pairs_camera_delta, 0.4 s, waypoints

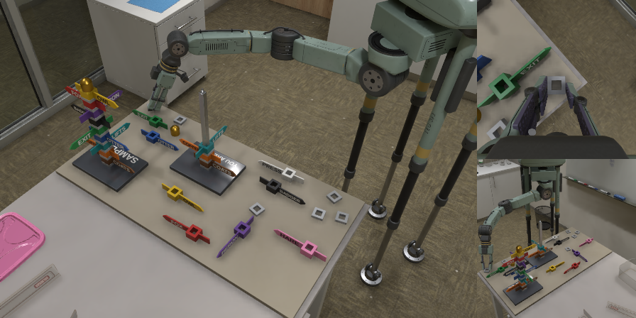R -306 -208 1610, -42 71 57, -26 -69 67, 33. Base. Camera 1802, 0 -70 -72

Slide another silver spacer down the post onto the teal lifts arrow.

position x=+45 y=-47 z=-142 grip=-9 | base forward=+0 left=+0 turn_left=+0.0
